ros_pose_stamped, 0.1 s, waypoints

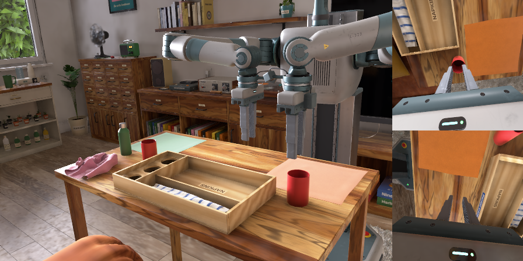R 503 -63 123, 0 -1 -100, 100 0 0, 30. L 633 158 147, 1 0 -100, -100 0 -1, 30. Base. Camera 1415 496 460, -73 -63 -28, -64 77 -6
right_pose: {position: {x: 0.5035, y: -0.0629, z: 0.1228}, orientation: {x: 0.706, y: 0.709, z: -0.001, w: 0.003}}
right_gripper: {position: 0.0302}
left_pose: {position: {x: 0.6331, y: 0.1583, z: 0.1467}, orientation: {x: -0.707, y: 0.707, z: -0.005, w: 0.003}}
left_gripper: {position: 0.0300}
base: {forward: 0.0000, left: 0.0000, turn_left: 0.000}

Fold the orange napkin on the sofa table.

right_pose: {position: {x: 0.4739, y: 0.0037, z: 0.1028}, orientation: {x: 0.706, y: 0.709, z: 0.000, w: 0.002}}
left_pose: {position: {x: 0.5524, y: 0.2081, z: 0.1367}, orientation: {x: -0.709, y: 0.705, z: 0.000, w: -0.001}}
base: {forward: 0.0002, left: -0.0006, turn_left: 0.000}
